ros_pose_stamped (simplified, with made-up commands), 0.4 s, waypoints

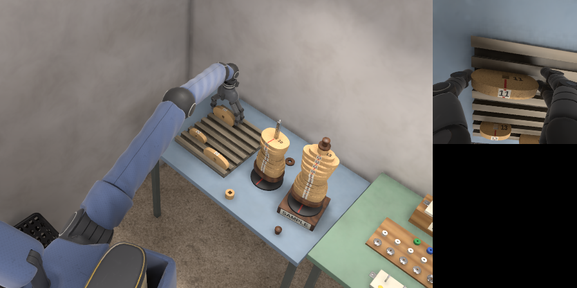R -107 -1265 62, 0 -1 -100, -93 36 -1, 133, tips 0 -76 177, 15 83 178, -15 77 178. Base. Camera -445 397 1645, 15 -67 -73, -96 -29 7
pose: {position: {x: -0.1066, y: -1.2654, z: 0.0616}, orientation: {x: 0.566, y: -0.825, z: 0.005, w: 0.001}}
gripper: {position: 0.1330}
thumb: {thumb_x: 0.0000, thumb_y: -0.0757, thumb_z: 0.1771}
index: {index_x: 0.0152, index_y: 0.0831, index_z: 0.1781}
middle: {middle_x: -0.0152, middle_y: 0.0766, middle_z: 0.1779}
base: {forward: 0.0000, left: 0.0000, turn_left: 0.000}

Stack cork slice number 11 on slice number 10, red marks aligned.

pose: {position: {x: -0.1372, y: -1.2526, z: 0.1797}, orientation: {x: 0.514, y: -0.833, z: -0.087, w: 0.186}}
gripper: {position: 0.1184}
thumb: {thumb_x: 0.0000, thumb_y: -0.0643, thumb_z: 0.1787}
index: {index_x: 0.0152, index_y: 0.0832, index_z: 0.1781}
middle: {middle_x: -0.0152, middle_y: 0.0622, middle_z: 0.1802}
